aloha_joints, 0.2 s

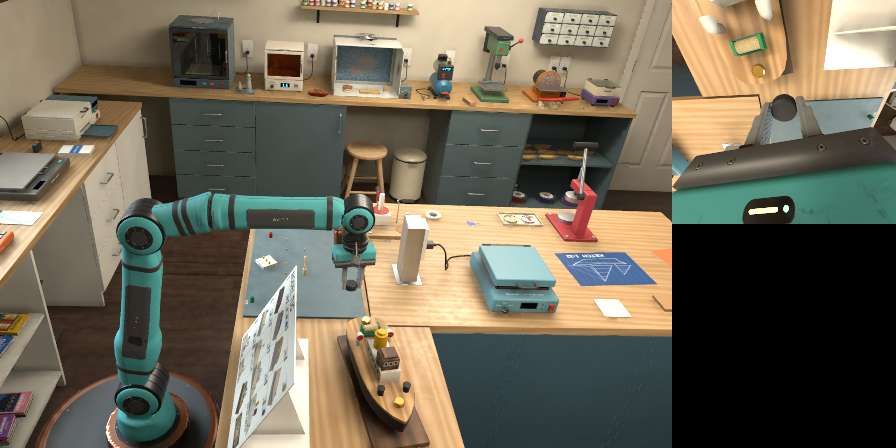R joints 1 2 86 0 92 -102, 680 -7 210, 0 1 -100, -98 -19 0, 33. Base. Camera 537 -1240 1127, 6 86 -51, 100 -4 6
[0.014, 0.042, 1.494, 0.007, 1.604, -1.773, 0.30, 0.000, 0.000, 0.000]

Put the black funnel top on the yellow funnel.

[0.125, 0.113, 1.400, -0.001, 1.624, -1.884, 0.26, 0.000, 0.000, 0.000]
